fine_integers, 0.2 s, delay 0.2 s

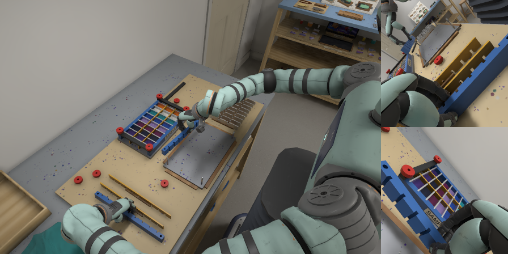R 510 8 105, -4 -3 -100, 100 1 -4, 9, tips 13 29 104, 17 51 106, 3 51 105. L 498 365 31, 0 -8 -100, -1 100 -8, 10, tips 15 -34 103, 21 -56 106, 6 -56 105. Base. Camera 196 530 784, 34 -59 -73, -84 -54 5
51040,842,10464,-22084,-22232,681,948,1343,2871,10419,1724,5093,10576,310,5064,10508,49844,36489,3150,-156,31354,-1274,963,1450,-3374,10278,2141,-5612,10553,567,-5583,10548,0,0,0

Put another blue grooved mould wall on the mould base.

51029,844,10535,-22087,-22234,684,0,1475,3997,10041,1692,4324,10326,330,4739,10369,49880,36401,3347,-155,31356,-1274,0,1540,-4470,9825,2014,-5137,10504,538,-5129,10387,-7,-10,-1
